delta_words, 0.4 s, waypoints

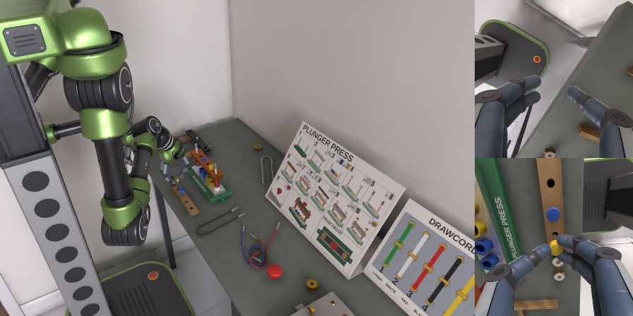R -247 833 1100, 1 100 1, -87 1 -50, 6, tips 0 -12 144, 12 12 145, -12 11 146. L -433 869 1275, 0 100 0, 59 0 81, 33, tips 0 26 146, 12 -25 146, -12 -25 146. Base. Camera 1679, -2 57 82, 100 4 0

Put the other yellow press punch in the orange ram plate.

R right 45 up 73 away 12 tipnear 1 close 6t500515493i500486494m500488495 L away 1 close 1i500500500m500500500 B500500500
